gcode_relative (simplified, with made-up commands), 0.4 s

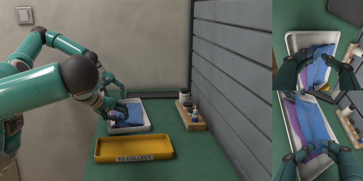R 505 165 46, 56 49 -67, 83 -30 47, 17, tips 0 -18 146, 12 17 147, -12 17 147. L 502 378 48, 53 -13 -84, 85 5 52, 18, tips 0 18 145, 12 -17 147, -12 -17 147. Base. Camera 497 -819 477, 7 95 -31, 100 -8 -3

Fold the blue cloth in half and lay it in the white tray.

T1 G91 G1 X-18.4 Y-11.1 Z35.0 A0.0 B0.0 C0.0 S25.6
T1 M100 (thumb) 0.0 -2.9 0.0
T1 M100 (index) 0.0 3.0 0.0
T1 M100 (middle) 0.0 3.1 0.0
T2 G91 G1 X-16.3 Y3.6 Z37.2 A0.0 B0.0 C0.0 S26.1
T2 M100 (thumb) 0.0 2.4 0.0
T2 M100 (index) 0.0 -2.9 0.0
T2 M100 (middle) 0.0 -3.0 0.0
